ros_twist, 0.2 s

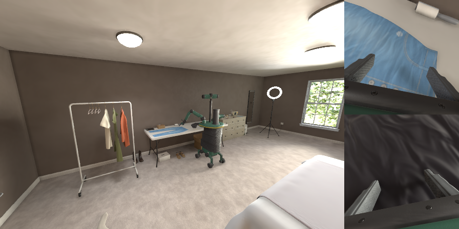R 471 -408 19, 65 -26 -72, -37 -93 0, 92. L 612 470 101, 75 5 -66, 12 -99 6, 110. Base. Camera -2004 2010 916, 89 -43 -17, -44 -90 -2

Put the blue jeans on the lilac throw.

right_twist: {linear: {x: 0.000, y: 0.000, z: 0.000}, angular: {x: 0.00, y: 0.00, z: 0.00}}
right_gripper: {position: 0.092}
left_twist: {linear: {x: -0.059, y: 0.126, z: -0.041}, angular: {x: 0.08, y: 0.25, z: 0.58}}
left_gripper: {position: 0.110}
cmd_vel: {linear: {x: 0.000, y: 0.000}, angular: {z: 0.00}}
